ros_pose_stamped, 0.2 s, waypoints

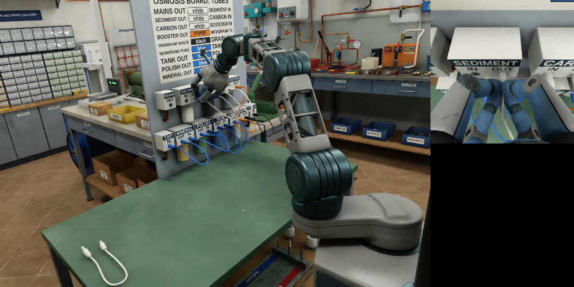R 756 -88 305, 73 -1 -68, -50 -69 -52, 6, tips 0 -12 157, 10 0 156, 0 13 160, -11 0 160. Base. Camera -109 712 538, 67 -66 -34, -72 -69 -8
pose: {position: {x: 0.7556, y: -0.0882, z: 0.3050}, orientation: {x: -0.844, y: 0.362, z: -0.368, w: 0.149}}
gripper: {position: 0.0056}
thumb: {thumb_x: 0.0000, thumb_y: -0.0116, thumb_z: 0.1567}
index: {index_x: 0.0103, index_y: 0.0000, index_z: 0.1562}
middle: {middle_x: 0.0000, middle_y: 0.0131, middle_z: 0.1598}
ring: {ring_x: -0.0114, ring_y: 0.0000, ring_z: 0.1596}
base: {forward: 0.0000, left: 0.0000, turn_left: 0.000}

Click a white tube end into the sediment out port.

pose: {position: {x: 0.7644, y: -0.0880, z: 0.3041}, orientation: {x: -0.845, y: 0.355, z: -0.369, w: 0.151}}
gripper: {position: 0.0000}
thumb: {thumb_x: 0.0000, thumb_y: -0.0076, thumb_z: 0.1548}
index: {index_x: 0.0053, index_y: 0.0000, index_z: 0.1532}
middle: {middle_x: 0.0000, middle_y: 0.0001, middle_z: 0.1528}
ring: {ring_x: 0.0016, ring_y: 0.0000, ring_z: 0.1526}
base: {forward: 0.0001, left: 0.0000, turn_left: 0.000}
